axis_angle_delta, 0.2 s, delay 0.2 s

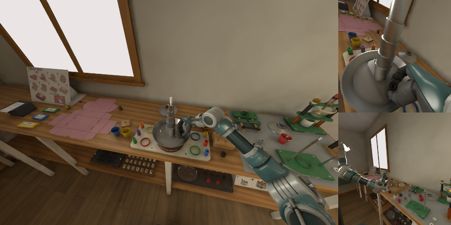R 551 41 101, -18 25 -95, 80 60 0, 19, tips 15 30 124, 24 64 125, 6 64 125, -10 40 61, -21 40 55. Base. Camera 136 17 606, 73 18 -66, 23 -97 0

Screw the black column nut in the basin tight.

position: -0.1 0.2 0.0; rotation: -0.02 -0.01 -1.00 18.1; gripper: 0.4; thumb: 0.5 2.2 -0.8; index: -0.1 -0.8 -0.2; middle: -0.1 -1.3 -0.5; ring: 0.0 0.1 -0.4; little: 0.0 0.1 -0.3
base: 0.0 0.0 0.0
